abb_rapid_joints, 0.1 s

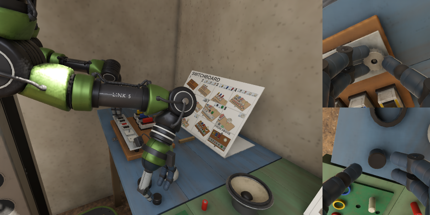R joints 17 -20 100 -25 -112 -40, 245 -316 865, 0 0 -100, 94 34 0, 34, tips 0 -26 146, 12 25 146, -12 25 146. L joints -28 -25 107 -40 -80 -90, 304 181 884, -1 0 -100, 56 83 -1, 13, tips 0 15 144, 12 -16 146, -12 -14 146. Torso joints 806. Base. Camera 73 -599 1226, 49 79 -36, 85 -52 3
T_ROB_R: MoveAbsJ [17.1,-19.6,100.1,-24.8,-112.3,-39.7], vmax, fine, tool0;
T_ROB_R: g_MoveTo 34.0;
T_ROB_R: Set_thumb [0.0,-26.0,145.5];
T_ROB_R: Set_index [11.5,25.0,146.3];
T_ROB_R: Set_middle [-11.5,25.2,146.4];
T_ROB_L: MoveAbsJ [-27.9,-25.1,107.1,-40.1,-80.0,-89.8], vmax, fine, tool0;
T_ROB_L: g_MoveTo 13.4;
T_ROB_L: Set_thumb [0.0,15.3,144.0];
T_ROB_L: Set_index [11.5,-16.1,145.7];
T_ROB_L: Set_middle [-11.5,-14.1,145.7];
Set_torso [806.1];
Set_base [0.0,0.0,0.0];

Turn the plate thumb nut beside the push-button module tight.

T_ROB_R: g_MoveTo 33.9;
T_ROB_R: Set_thumb [0.0,-25.3,145.6];
T_ROB_R: Set_index [11.5,24.8,146.3];
T_ROB_R: Set_middle [-11.5,25.3,146.3];
T_ROB_L: MoveAbsJ [-25.1,-29.6,109.8,-37.3,-60.5,-111.4], vmax, fine, tool0;
T_ROB_L: g_MoveTo 0.0;
T_ROB_L: Set_thumb [0.0,-9.6,130.4];
T_ROB_L: Set_index [11.5,4.0,137.3];
T_ROB_L: Set_middle [-11.5,6.6,136.7];
Set_base [0.2,-0.2,0.0];
